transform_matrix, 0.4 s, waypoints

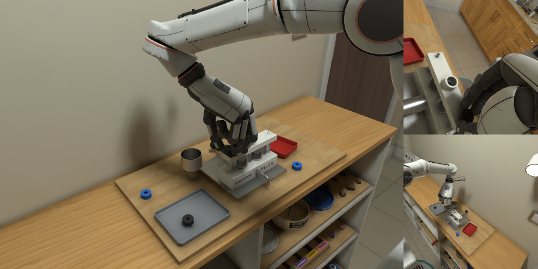R 557 80 148, 1 0 -100, -77 -64 0, 19, tips 22 45 176, 33 84 178, 9 86 178, -14 57 90, -30 56 81. Base. Camera 63 507 577, 70 -49 -52, -59 -81 -4
matrix: 0.639 -0.769 0.006 0.557 -0.769 -0.639 -0.001 0.080 0.004 -0.004 -1.000 0.148; gripper: 0.019; thumb: 0.022 0.045 0.176; index: 0.033 0.084 0.178; middle: 0.009 0.086 0.178; ring: -0.014 0.057 0.090; little: -0.030 0.056 0.081
base: 0.000 0.000 0.000

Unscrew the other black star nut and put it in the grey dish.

matrix: 0.909 -0.417 0.002 0.557 -0.417 -0.909 0.001 0.080 0.002 -0.002 -1.000 0.147; gripper: 0.004; thumb: 0.022 0.058 0.173; index: 0.032 0.079 0.176; middle: 0.009 0.079 0.176; ring: -0.014 0.058 0.083; little: -0.030 0.058 0.075
